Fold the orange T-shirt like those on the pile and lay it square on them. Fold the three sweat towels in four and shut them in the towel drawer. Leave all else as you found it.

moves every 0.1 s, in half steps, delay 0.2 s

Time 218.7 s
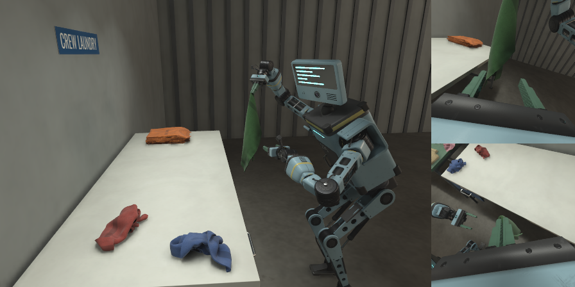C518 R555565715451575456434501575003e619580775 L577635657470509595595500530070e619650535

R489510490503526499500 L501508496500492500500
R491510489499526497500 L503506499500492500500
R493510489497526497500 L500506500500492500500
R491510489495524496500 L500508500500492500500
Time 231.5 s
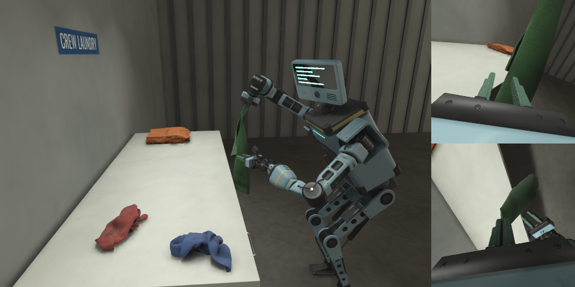C518 R537592686458591505590542490003e598572744 L532651663439504579579500561035e611661560

L482498523
L482498523
L482496523
L482498521
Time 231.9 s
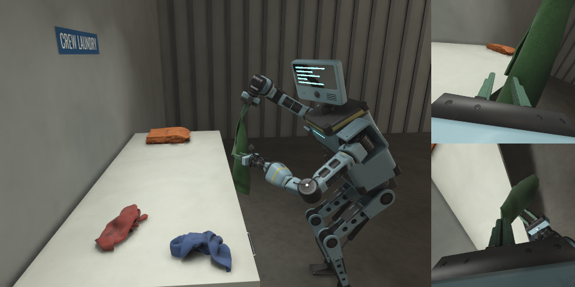C518 R537592686458591505590542490003e598572744 L528650669439504579580500561035e607659565

L486500516
L490498511500500500479
L497498508
L502500505500500500467
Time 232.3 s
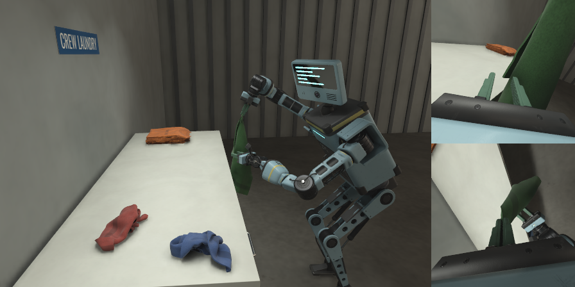C518 R537592686458591505590542490003e598572744 L524649673439504579579500561035e604657569

L505500504
hold
L502500501
L502500501
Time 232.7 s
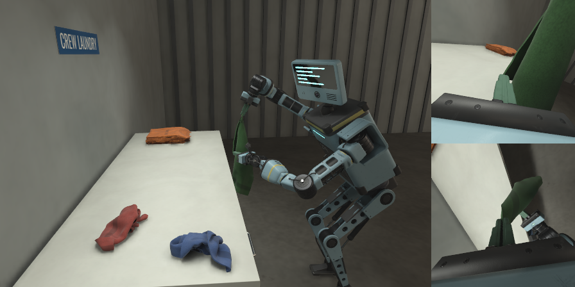C518 R537592686458591505590542490003e598572744 L525649674439504580580500561000e605658570

hold
hold
L500500500
hold
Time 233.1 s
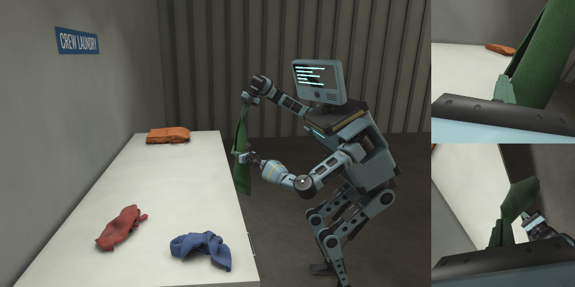C518 R537592686458591505590542490003e598572744 L525649674439504579580500561000e605658570

hold
hold
hold
hold
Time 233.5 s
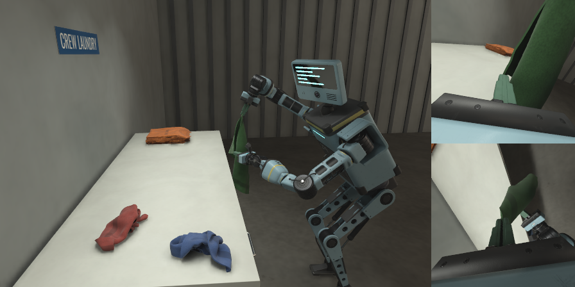C518 R537592686458591505590542490003e598572744 L525649674439504579580500561000e605658570

hold
hold
hold
hold
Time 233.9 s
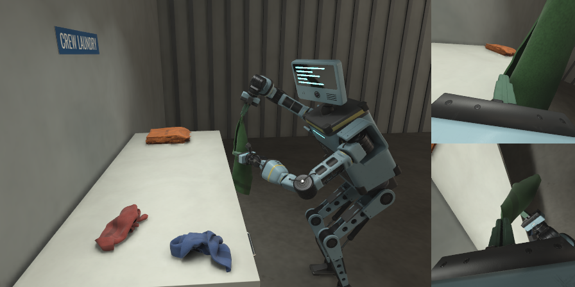C518 R537592686458591505590542490003e598572744 L525649674439504579580500561000e605658570

hold
hold
L503500497500502500510
L507500492500504500508
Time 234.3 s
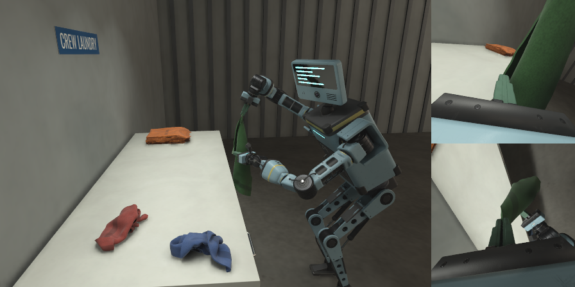C518 R537592686458591505590542490003e598572744 L525649674439504579580500561000e605658570

L509500486500506500500
L511500485500510500504
L511500485500512500500
L510500482500514500508
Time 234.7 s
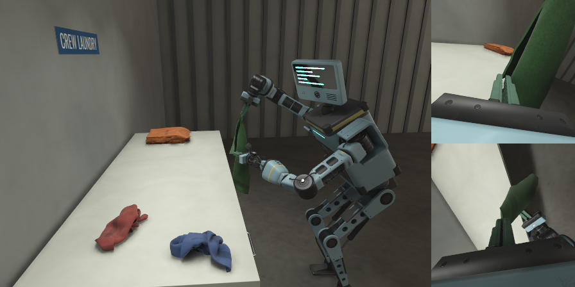C518 R537592686458591505590542490003e598572744 L527649672442504582582500558006e603654564

L510500484500516500500
L508500484500518500504
L505502487500520500500
L502502488500522500503
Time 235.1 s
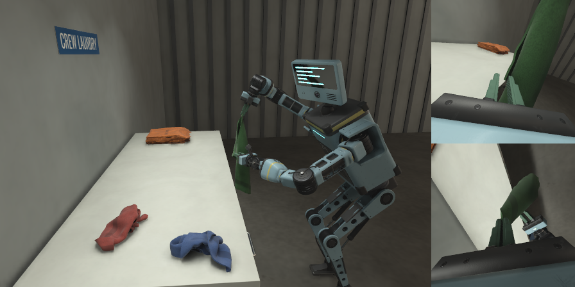C518 R537592686458591505590542490003e598572744 L529649668452503587588500548022e598638557

L501500490498522499500
L501500492498522499500
L500502494500518500500
L501502496500512500500
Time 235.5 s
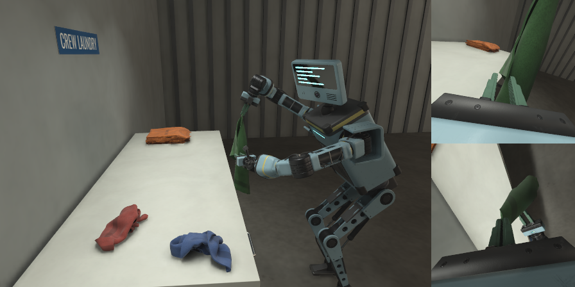C518 R537592686458591505590542490003e598572744 L529649666466503594594500534025e593620558

hold
hold
L499500502
hold
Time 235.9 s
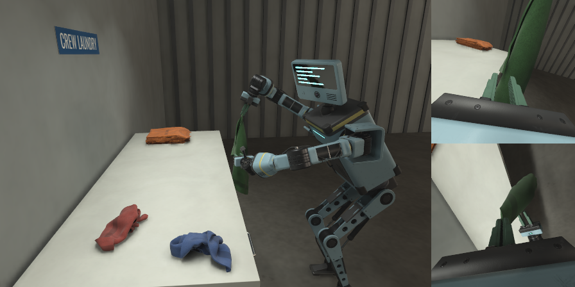C518 R537592686458591505590542490003e598572744 L529649665473503596596500527025e592618560

hold
hold
hold
hold
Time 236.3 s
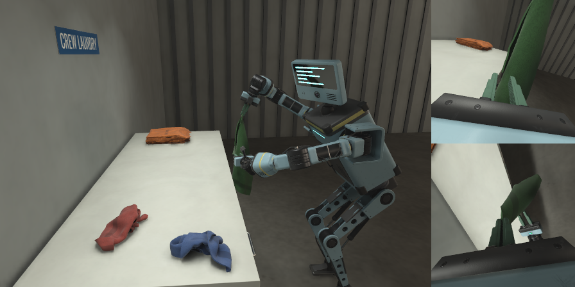C518 R537592686458591505590542490003e598572744 L529649665473503596596500527025e592618560

hold
hold
hold
hold
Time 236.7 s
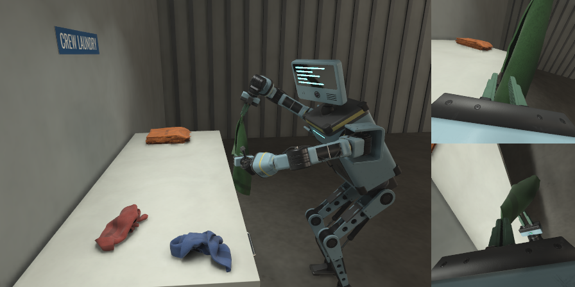C518 R537592686458591505590542490003e598572744 L529649665473503596596500527025e592618560

hold
hold
hold
hold
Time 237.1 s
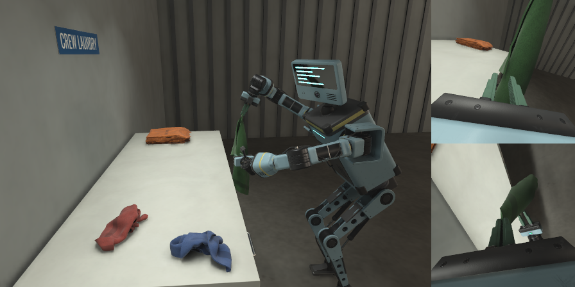C518 R537592686458591505590542490003e598572744 L529649665473503596596500527025e592618560

hold
hold
hold
hold
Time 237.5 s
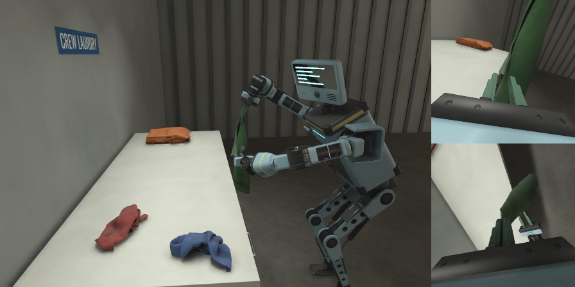C518 R537592686458591505590542490003e598572744 L529649665473503596596500527025e592618560

hold
hold
hold
hold
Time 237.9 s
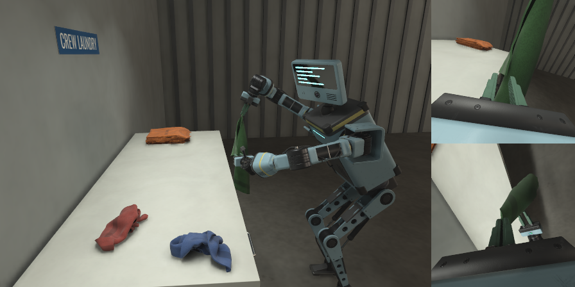C518 R537592686458591505590542490003e598572744 L529649665473503596596500527025e592618560

hold
hold
hold
hold
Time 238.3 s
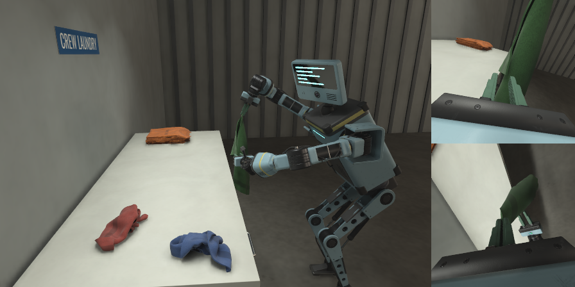C518 R537592686458591505590542490003e598572744 L529649665473503596596500527025e592618560

hold
hold
hold
hold
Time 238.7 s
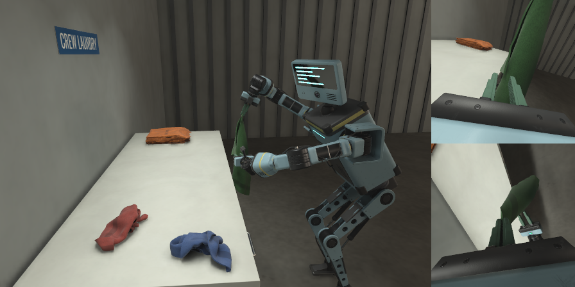C518 R537592686458591505590542490003e598572744 L529649665473503596596500527025e592618560

hold
hold
hold
hold
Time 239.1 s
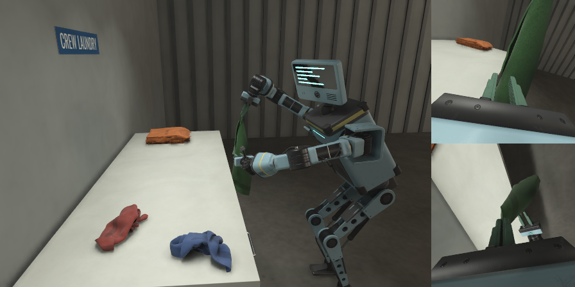C518 R537592686458591505590542490003e598572744 L529649665473503596596500527025e592618560

hold
hold
hold
hold
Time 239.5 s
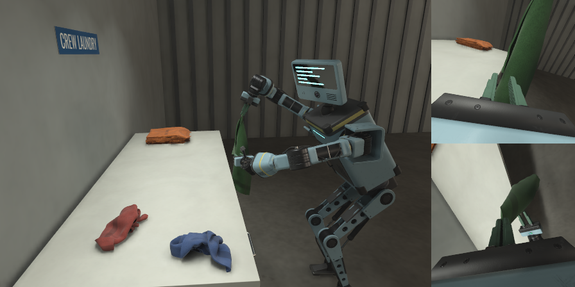C518 R537592686458591505590542490003e598572744 L529649665473503596596500527025e592618560

hold
hold
hold
hold
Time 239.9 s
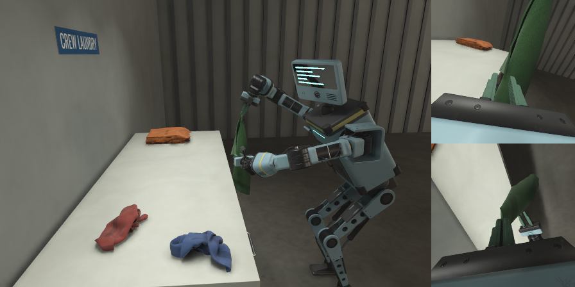C518 R537592686458591505590542490003e598572744 L529649665473503596596500527025e592618560

hold
hold
hold
hold
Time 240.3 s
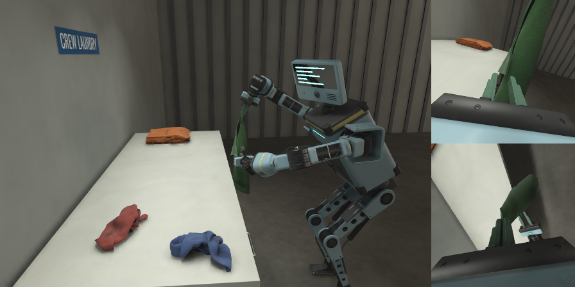C518 R537592686458591505590542490003e598572744 L529649665473503596596500527025e592618560

hold
hold
hold
hold
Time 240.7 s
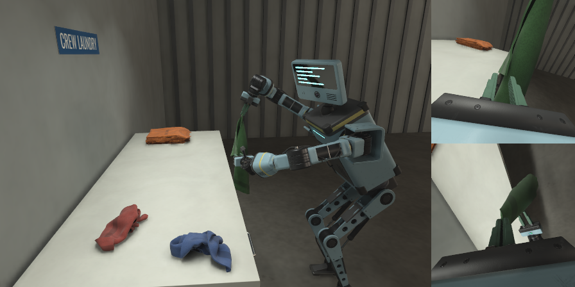C518 R537592686458591505590542490003e598572744 L529649665473503596596500527025e592618560

hold
hold
hold
hold
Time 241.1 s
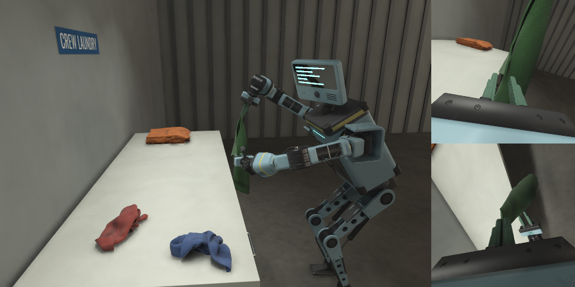C518 R537592686458591505590542490003e598572744 L529649665473503596596500527025e592618560

hold
hold
hold
hold
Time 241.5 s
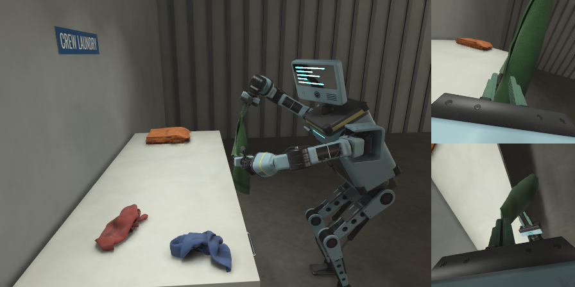C518 R537592686458591505590542490003e598572744 L529649665473503596596500527025e592618560

hold
hold
hold
hold
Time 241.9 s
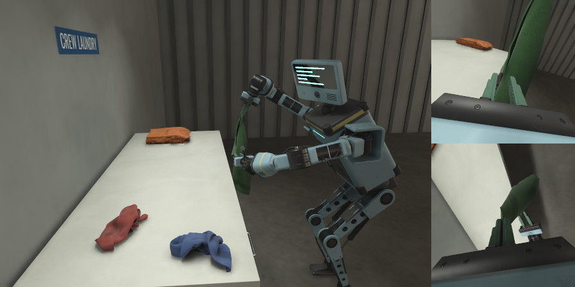C518 R537592686458591505590542490003e598572744 L529649665473503596596500527025e592618560

hold
hold
hold
hold
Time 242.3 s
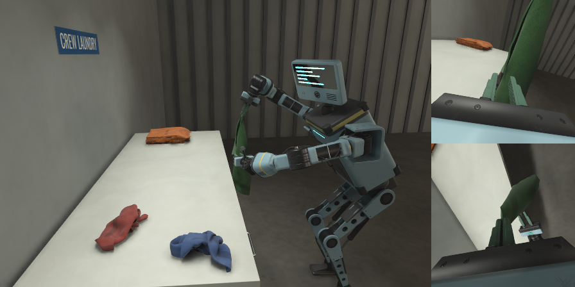C518 R537592686458591505590542490003e598572744 L529649665473503596596500527025e592618560

L497500508
L492498518
L489498526
L490500528
L491502527
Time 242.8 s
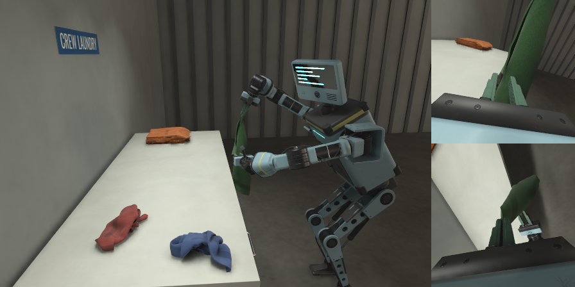C518 R537592686458591505590542490003e598572744 L528649668473503596596500527025e591618564

L492500523
hold
L499500504
hold
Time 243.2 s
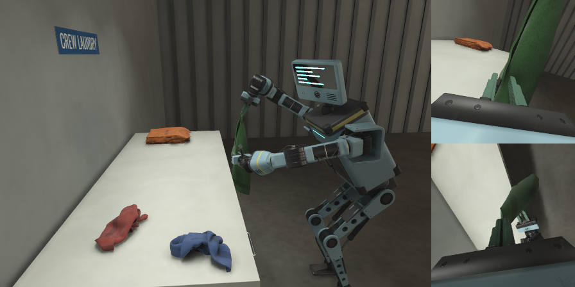C518 R537592686458591505590542490003e598572744 L526649673473503596596500527025e590619568

L500500500500500500475
hold
L498500499
hold
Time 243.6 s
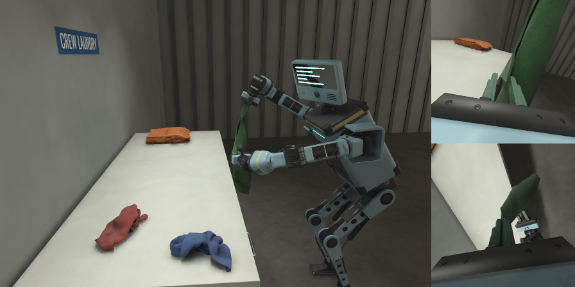C518 R537592686458591505590542490003e598572744 L526649673473503596596500527015e590619568

hold
hold
hold
hold
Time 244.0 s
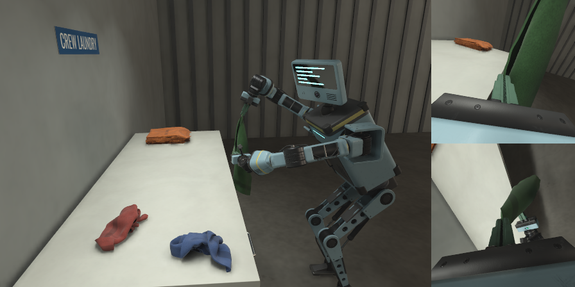C518 R537592686458591505590542490003e598572744 L526649673473503596596500527003e590619568

hold
hold
hold
hold
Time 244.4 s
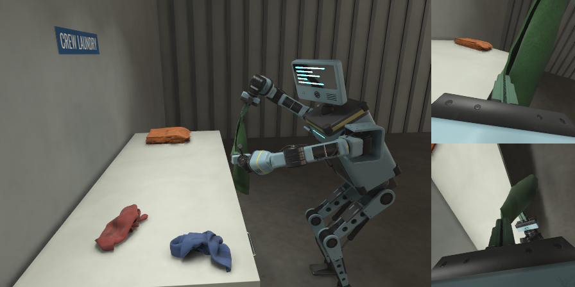C518 R537592686458591505590542490003e598572744 L526649673473503596596500527003e590619568

hold
hold
hold
hold
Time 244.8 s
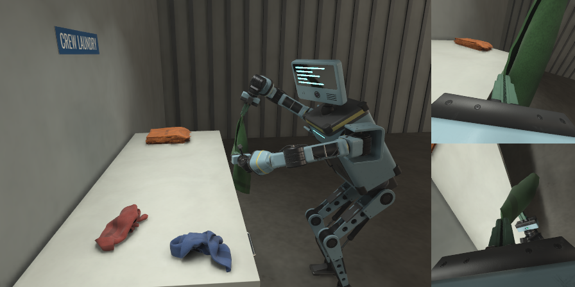C518 R537592686458591505590542490003e598572744 L526649673473503596596500527003e590619568

hold
hold
hold
hold
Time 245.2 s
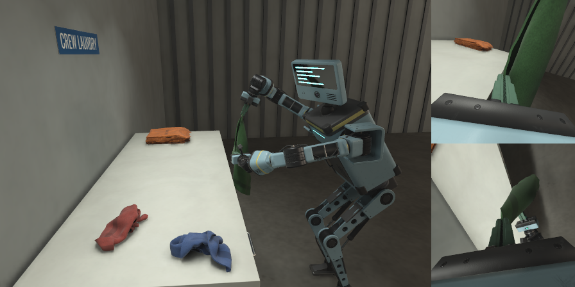C518 R537592686458591505590542490003e598572744 L526649673473503596596500527003e590619568

hold
hold
hold
hold
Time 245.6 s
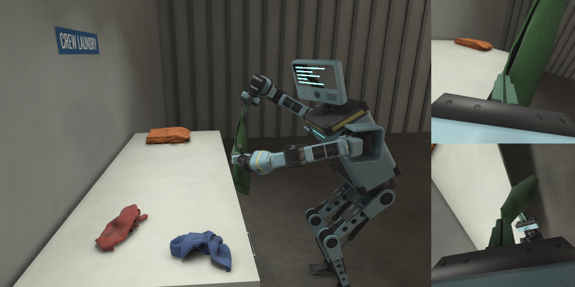C518 R537592686458591505590542490003e598572744 L526649673473503596596500527003e590619568

hold
hold
hold
hold
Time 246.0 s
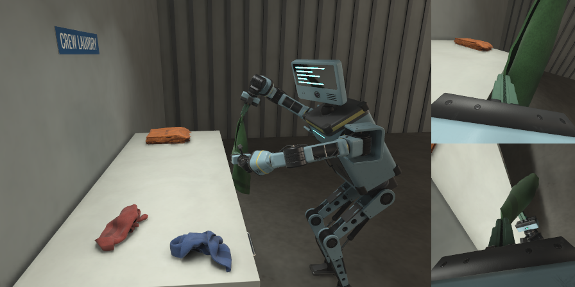C518 R537592686458591505590542490003e598572744 L526649673473503596596500527003e590619568

hold
hold
hold
hold
